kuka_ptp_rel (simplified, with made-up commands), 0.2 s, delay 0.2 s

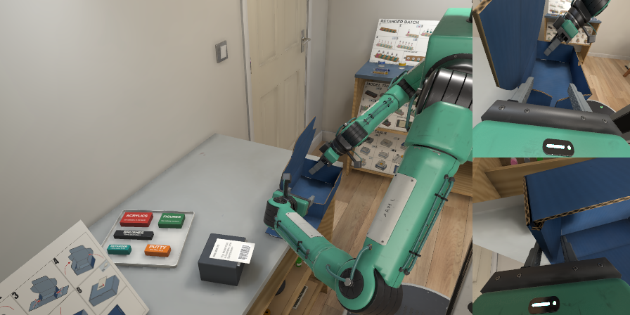R joints 35 40 -82 117 2 -67 83, 483 -107 866, 62 16 -77, -11 99 12, 38. L joints 9 42 -40 100 109 -49 89, 449 109 896, 7 -94 -35, -99 -3 -10, 72. Torso joints 787. Base. Camera 63 1026 1649, 49 -71 -52, -85 -53 -7

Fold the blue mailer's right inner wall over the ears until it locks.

R: GRIP(38.1)
L: PTP_REL {A1 0.31, A2 -0.34, A3 0.14, A4 -0.54, A5 0.38, A6 -0.32, A7 -0.23}
L: GRIP(80.6)
